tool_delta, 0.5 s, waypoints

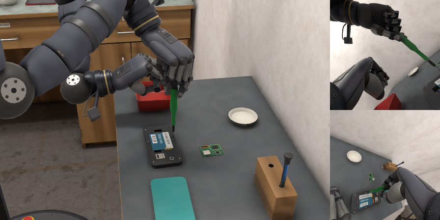R 16 471 778, -4 99 -15, 90 -3 -44, 3, tips 15 34 124, 16 59 125, 6 45 63, -10 43 56, -22 42 50. L 8 527 901, 83 49 25, -51 86 2, 0, tips 21 -44 80, 18 -48 125, 6 -43 74, -10 -40 67, -22 -39 60. Base. Camera 1489, 0 56 83, 100 1 0

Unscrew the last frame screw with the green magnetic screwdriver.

R500500498500500500497t501518494i503482493m500500500r500499500l500500500 L500500500t500500499i500500500m500500500r500500500l500500500 B500500500
